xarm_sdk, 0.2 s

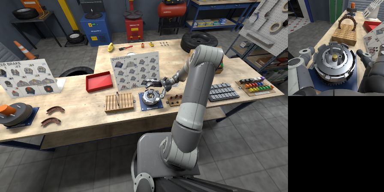R 493 71 98, -35 88 -32, 93 37 -1, 130, tips 0 -78 176, 30 124 157, 0 75 178, -30 121 160. Camera 12 154 745, 58 -2 -82, -4 -100 0
arm.set_servo_cartesian([493.3, 71.4, 97.6, -179.1, -71.1, 110.9])
arm.set_gripper_position(727)
arm.move_thumb(0.0, -78.0, 176.0)
arm.move_index(30.3, 123.9, 157.5)
arm.move_middle(0.0, 75.5, 177.9)
arm.move_ring(-30.3, 121.1, 160.2)

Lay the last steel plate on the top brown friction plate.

arm.set_servo_cartesian([493.6, 71.3, 98.1, -176.4, -68.8, 106.9])
arm.set_gripper_position(625)
arm.move_thumb(0.0, -67.0, 176.0)
arm.move_index(30.3, 124.6, 156.8)
arm.move_middle(0.0, 63.5, 177.9)
arm.move_ring(-30.3, 124.1, 157.3)
